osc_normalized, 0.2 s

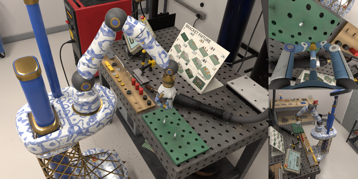R 420 -196 107, -1 1 -100, 9 100 1, 17, tips 0 -17 145, 13 8 146, -15 9 146. Base. Camera -161 -922 1031, 36 66 -66, 88 -47 0

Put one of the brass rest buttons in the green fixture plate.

[0.092, -0.345, -0.005, 0.000, 0.000, -0.196, 0.78, 0.000, 0.000, 0.000, 0.000, 0.000, 0.000, 0.000, 0.000, 0.000, 0.000, 0.000, 0.000]
